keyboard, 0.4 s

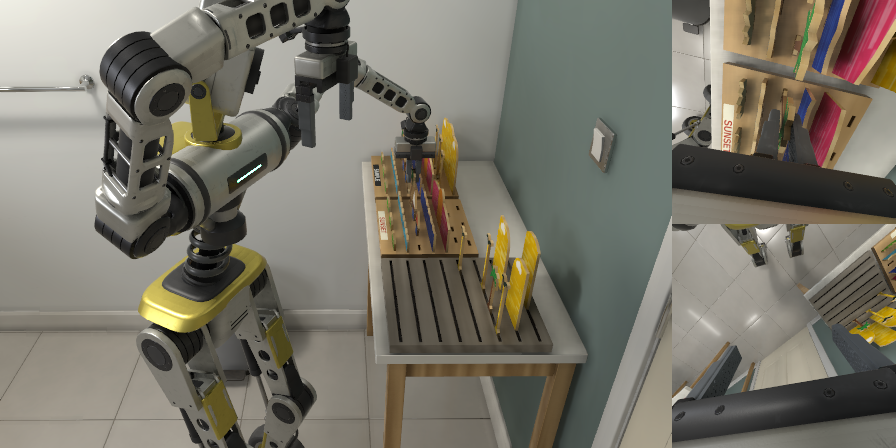R -16 369 874, 0 100 0, 48 0 88, 110. L 216 811 1523, 0 100 0, 100 0 0, 12. Base. Camera 927, -1 54 84, 100 1 0

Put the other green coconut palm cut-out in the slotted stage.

L> d3 r48 s10 z8
